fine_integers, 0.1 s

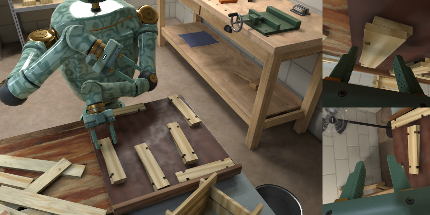R 550 -85 346, 58 62 -52, 0 -65 -76, 36. L 498 -196 48, 70 -10 -71, 14 99 0, 57. Base. Camera 1300 -457 856, -67 42 -61, 54 84 0
54975,-8504,34616,-21837,3265,-7010,3599,49803,-19609,4836,1689,23537,-675,5686,0,0,0

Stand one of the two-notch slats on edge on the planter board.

54982,-8531,34562,-21838,3265,-7000,3600,50046,-19607,4014,1709,23541,-710,5686,6,6,-1
